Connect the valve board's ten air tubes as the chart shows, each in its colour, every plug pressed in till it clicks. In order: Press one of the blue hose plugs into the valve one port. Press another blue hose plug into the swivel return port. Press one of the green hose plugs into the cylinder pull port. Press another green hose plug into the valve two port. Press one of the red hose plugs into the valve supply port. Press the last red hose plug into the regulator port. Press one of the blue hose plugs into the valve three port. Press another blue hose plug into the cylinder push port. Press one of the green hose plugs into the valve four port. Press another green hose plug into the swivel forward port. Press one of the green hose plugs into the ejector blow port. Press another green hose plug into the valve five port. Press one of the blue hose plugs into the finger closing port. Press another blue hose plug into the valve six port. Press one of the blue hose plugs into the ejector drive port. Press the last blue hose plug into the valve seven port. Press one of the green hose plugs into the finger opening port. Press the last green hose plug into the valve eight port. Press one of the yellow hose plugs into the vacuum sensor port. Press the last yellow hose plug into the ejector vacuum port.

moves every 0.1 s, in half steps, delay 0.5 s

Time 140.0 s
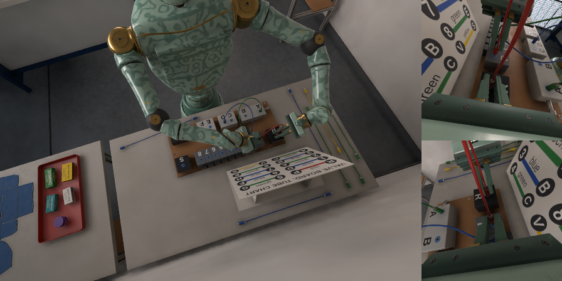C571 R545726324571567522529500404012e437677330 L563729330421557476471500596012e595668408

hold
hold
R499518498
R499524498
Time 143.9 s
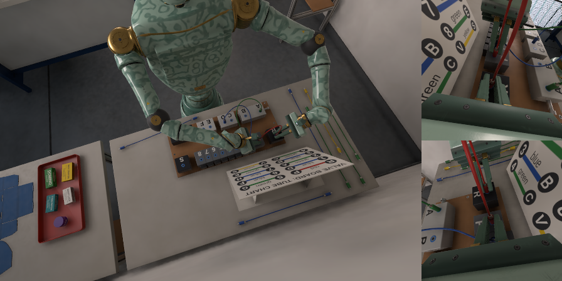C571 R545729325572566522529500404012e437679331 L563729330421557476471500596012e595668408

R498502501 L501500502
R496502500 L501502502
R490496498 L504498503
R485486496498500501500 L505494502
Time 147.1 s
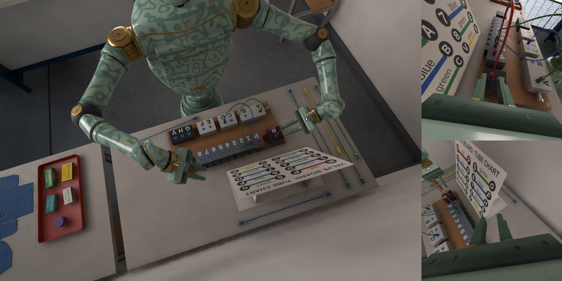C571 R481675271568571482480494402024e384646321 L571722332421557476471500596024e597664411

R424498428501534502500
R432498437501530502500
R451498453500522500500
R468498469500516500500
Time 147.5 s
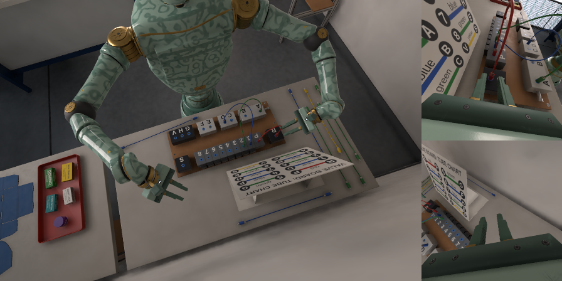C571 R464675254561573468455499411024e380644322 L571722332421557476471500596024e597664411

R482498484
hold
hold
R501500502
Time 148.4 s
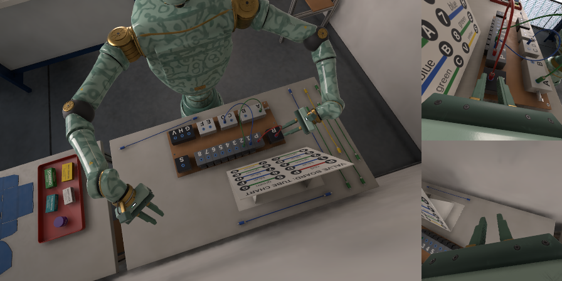C571 R447675238551574456435500424024e380644322 L571722332421557476471500596024e597664411

B501499503
B503497512
B506494527
R501500502 B510490542
B514487555
B516485565
B517484570
B518484571
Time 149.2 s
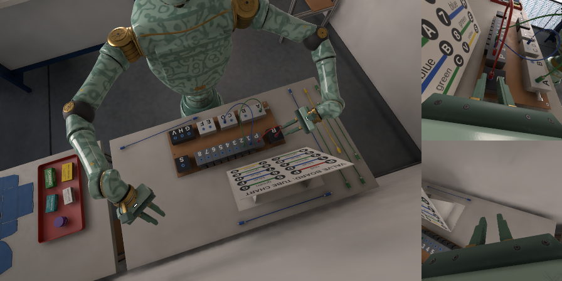C571 R451675237552573457437500423024e383644318 L573722334422557474468500595024e597664414

B517485568
B515486561
B512488550
B508492535
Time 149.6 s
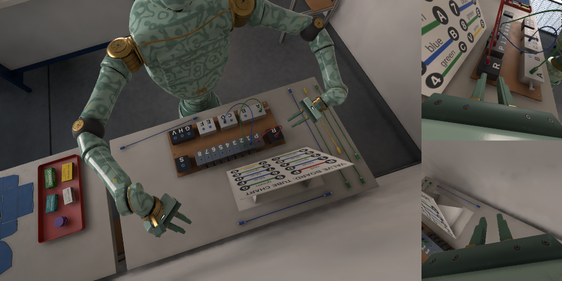C571 R480675230559574466451500413024e400644297 L584722346428557461453500588024e593664431

B504496518
hold
R498498501
L498498501
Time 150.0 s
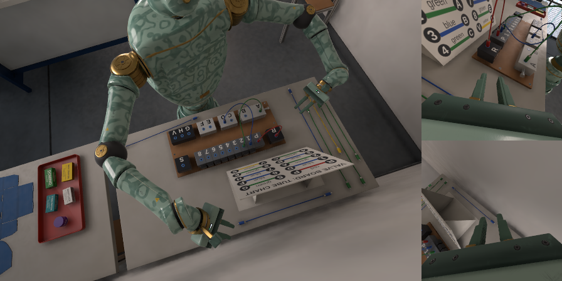C571 R514675229564574478468500405024e421644281 L594722362436557448437500577024e587664446

hold
hold
R498510501500500500518
R496524500
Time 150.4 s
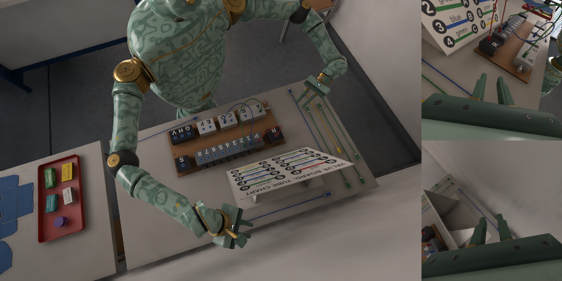C571 R522675230565574481473500404024e425644278 L595722367439557445433500574024e586664449

R495548498
R493570499
R494588501
R494598501
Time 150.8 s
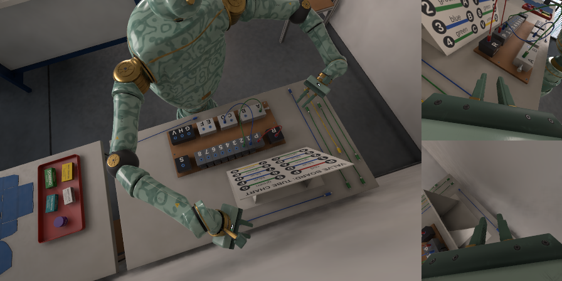C571 R522676230565574481473500404026e425644278 L595722367439557445433500574024e586664449

R494602501499502498500
R494604501
R496606500
R496602500
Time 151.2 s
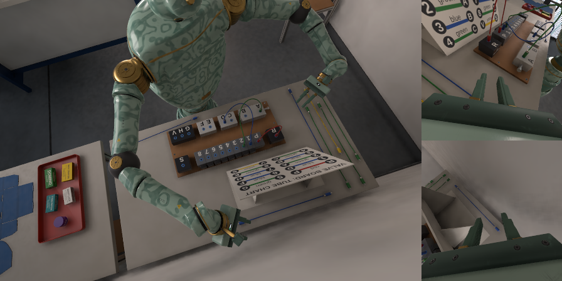C571 R521690230565574481472500404042e424651278 L595722367439557445433500574024e586664449

R496588500
R497568499
R498546501
R498526501
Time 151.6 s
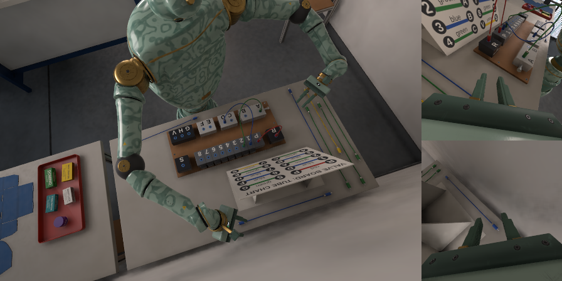C571 R520712229565573481472500404042e425662280 L595722367439557445433500574024e586664449

R498510501
R501504502
hold
hold
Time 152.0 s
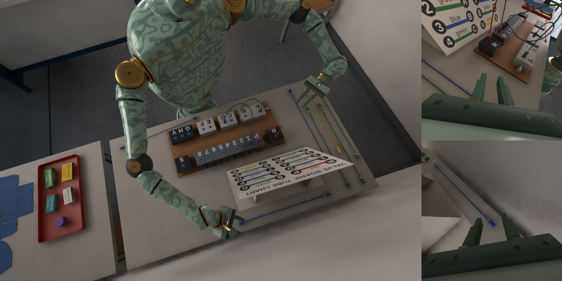C571 R520727229565573481472500404042e428670282 L595722367439557445433500574024e586664449

hold
hold
hold
R499498498
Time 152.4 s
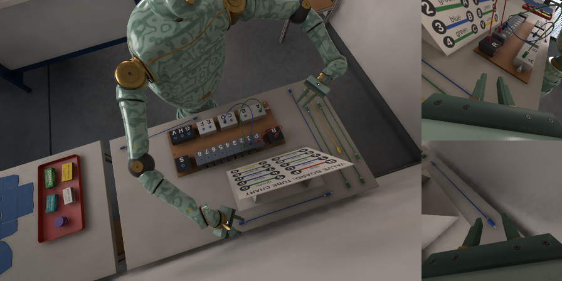C571 R520729229565573480472500404042e428671283 L595722367439557445433500574024e586664449

hold
hold
R498498501
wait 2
R502506504
R503516505
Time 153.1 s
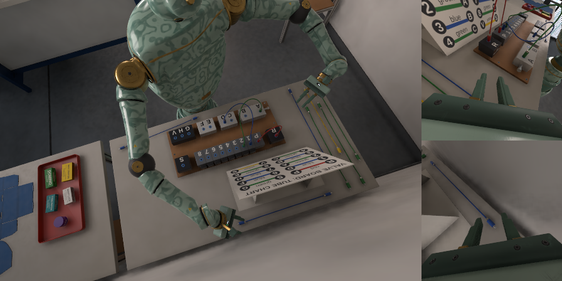C571 R520729229565573480472500404042e429670283 L595722367439557445433500574024e586664449

R504528509500502500500
R503536512
R503540512
R502538510
R502534504
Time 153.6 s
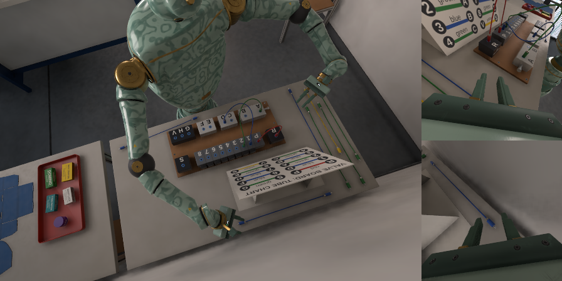C571 R520730229565573480472500404042e429671283 L595722367439557445433500574024e586664449

R499530503
R500520500
R500512500
hold
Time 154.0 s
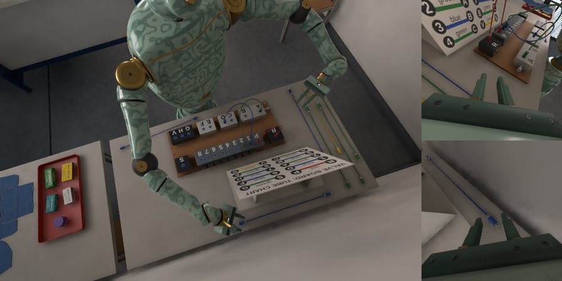C571 R521738231565573480471500404042e431675285 L595722367439557445433500574024e586664449

hold
R500508500501500502460
R500504500
R500502500
